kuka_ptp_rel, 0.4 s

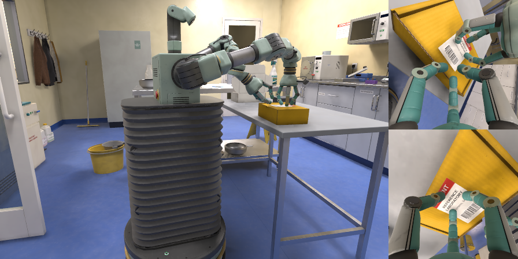R joints 109 1 -120 51 -86 97 17, 618 -34 892, 0 0 -100, -100 9 0, 41, tips 0 -27 146, 24 15 147, -26 14 147. L joints 117 8 -116 124 -155 88 93, 513 -26 913, 75 -13 -65, 64 -12 76, 22, tips 0 18 146, 19 -9 147, -16 -9 147. Torso joints 228. Base. Camera -195 -1102 1071, 26 93 -25, 96 -27 -1

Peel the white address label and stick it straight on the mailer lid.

R: PTP_REL {A1 -0.04, A2 -0.03, A3 -0.02, A4 -0.10, A5 0.01, A6 0.03, A7 -0.07}
R: GRIP(43.0)
R: SET_thumb({thumb_x 0.0, thumb_y -1.3, thumb_z 0.9})
R: SET_index({index_x 0.2, index_y -0.2, index_z -1.3})
R: SET_middle({middle_x 1.6, middle_y -0.1, middle_z -0.3})
L: PTP_REL {A1 0.90, A2 0.68, A3 1.27, A4 0.83, A5 2.20, A6 -0.26, A7 -1.41}
L: GRIP(19.7)
